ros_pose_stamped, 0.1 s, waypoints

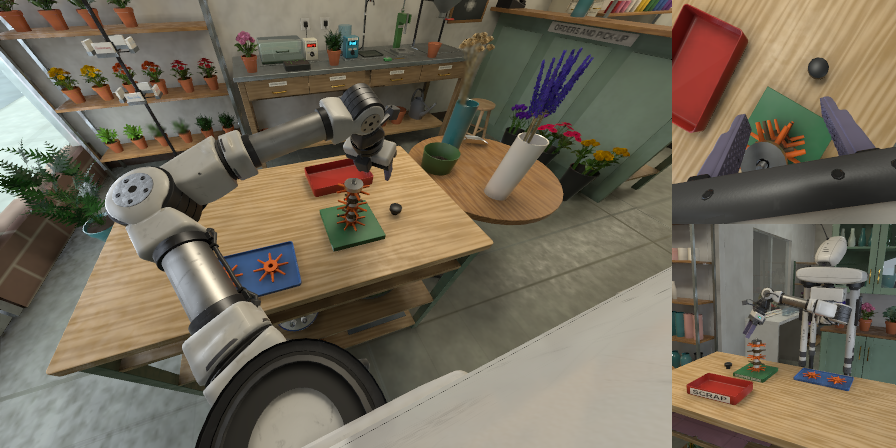R 682 -306 203, 31 -39 -87, -79 -61 0, 70. Base. Camera 243 -28 560, 62 -24 -75, -36 -93 0
pose: {position: {x: 0.6818, y: -0.3055, z: 0.2031}, orientation: {x: 0.868, y: -0.425, z: 0.231, w: 0.111}}
gripper: {position: 0.0704}
base: {forward: 0.0000, left: 0.0000, turn_left: 0.000}

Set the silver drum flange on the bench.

pose: {position: {x: 0.6816, y: -0.2651, z: 0.2123}, orientation: {x: 0.785, y: -0.512, z: 0.292, w: 0.190}}
base: {forward: 0.0000, left: -0.0005, turn_left: 0.000}
